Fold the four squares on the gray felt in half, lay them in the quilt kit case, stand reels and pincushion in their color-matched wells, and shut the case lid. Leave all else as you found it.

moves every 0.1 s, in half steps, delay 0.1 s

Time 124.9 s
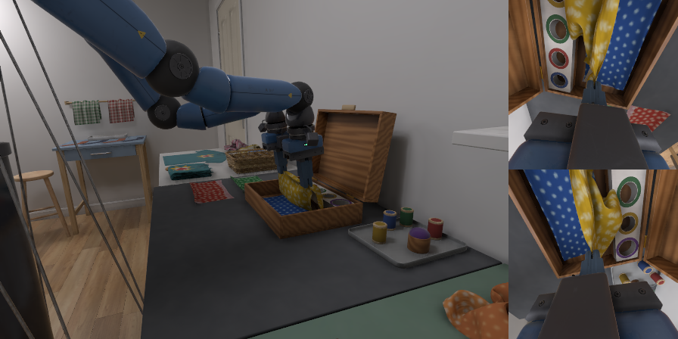C514 R536560430510599504595490530002e467486383 L524560470510599503405510470002e440507456

R473528490498500504500 L474528492500500504500
R476528491498500504500 L474530492499500505500
R476528491498500504500 L474530492
R477528492499500505500 L477528492499500503500
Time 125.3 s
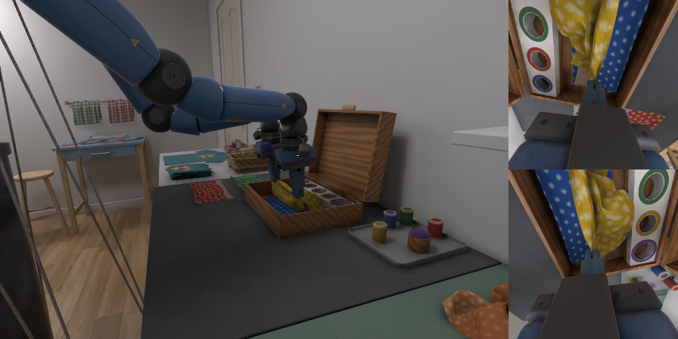C514 R530567429507600502595493531002e464490381 L518566468506600502405507470002e436509455

R477526492 L477526492498500504500
R479526491499500503500 L478524494499500505500
R477526492498500504500 L478526494
R481522495498500504500 L478524494499500503500
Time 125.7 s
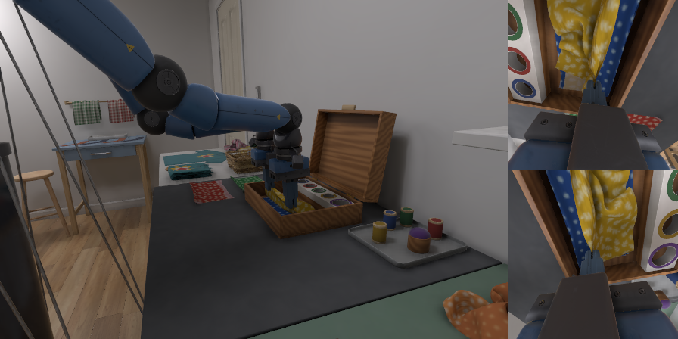C514 R526573427504600502595496531002e462493380 L513572466503600501405504469002e433511454

R483522494499500503500 L481522495498500504500
R483520494499500503500 L484520496
R485518495499500503500 L485518495499500503500
R490512494499500503500 L488512495
